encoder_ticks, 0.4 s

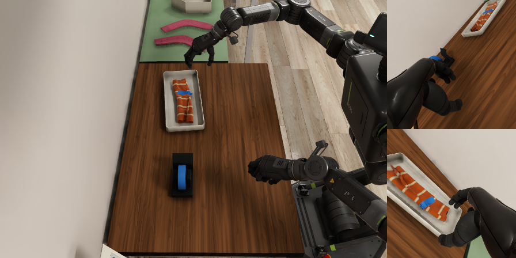R joints 108 67 -92 92 80 -53 16, 611 -373 124, 14 0 -99, 97 21 14, 69, tips 15 4 124, 24 88 125, 6 89 126, -10 40 66, -21 39 59. L joints 131 74 -122 137 58 -40 49, 442 185 103, 22 -15 -96, -83 50 -27, 43, tips 15 -18 124, 24 -75 125, 6 -76 125, -10 -40 66, -22 -39 59. Torso joints 180. Base. Camera 683 863 1078, -2 -68 -74, -100 5 -1
3276,2810,1005,3090,2964,1449,2229,69,15,4,124,24,88,125,6,89,126,-10,40,66,-21,39,59,3536,2886,666,3609,2711,1591,2609,43,15,-18,124,24,-75,125,6,-76,125,-10,-40,66,-22,-39,59,180,0,0,2048

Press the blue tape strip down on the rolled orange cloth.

3298,2756,964,3056,2946,1422,2306,34,15,23,124,24,68,125,6,67,126,-10,41,65,-21,39,59,3538,2886,666,3610,2713,1590,2608,43,16,-18,124,24,-75,125,6,-75,125,-9,-40,66,-21,-40,58,180,0,0,2048
